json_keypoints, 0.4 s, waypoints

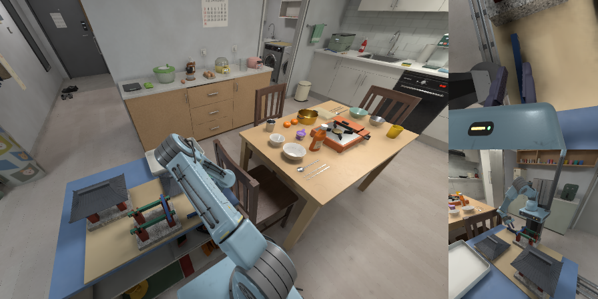R 464 16 61, 6 72 -69, 100 -8 0, 27. Base. Camera 13 141 810, 66 -39 -65, -51 -86 0
{"arm": {"points": [456.7, -70.4, 144.5, 440.5, 17.7, 61.2, 487.5, 13.9, 61.3]}, "base": [0.0, 0.0, 0.000]}

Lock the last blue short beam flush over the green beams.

{"arm": {"points": [453.0, -70.1, 112.4, 435.8, 17.9, 29.3, 482.8, 14.5, 29.4]}, "base": [0.0, 0.2, 0.000]}
